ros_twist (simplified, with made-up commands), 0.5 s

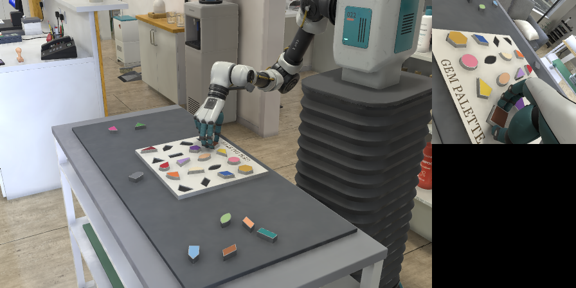R 377 -278 841, 0 0 -100, 93 37 0, 32, tips 15 22 124, 24 69 125, 6 69 125, -10 42 56, -22 42 51. Base. Camera 1205 755 1426, -58 -71 -41, -77 63 0

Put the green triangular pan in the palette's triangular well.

twist: {linear: {x: 0.016, y: -0.059, z: 0.048}, angular: {x: 0.00, y: 0.00, z: -0.02}}
gripper: {position: 0.038}
thumb: {thumb_x: 0.000, thumb_y: 0.000, thumb_z: 0.000}
index: {index_x: 0.000, index_y: 0.004, index_z: 0.000}
middle: {middle_x: 0.000, middle_y: 0.004, middle_z: 0.000}
ring: {ring_x: 0.001, ring_y: -0.005, ring_z: 0.011}
little: {little_x: 0.001, little_y: -0.006, little_z: 0.010}
cmd_vel: {linear: {x: 0.000, y: 0.000}, angular: {z: 0.000}}
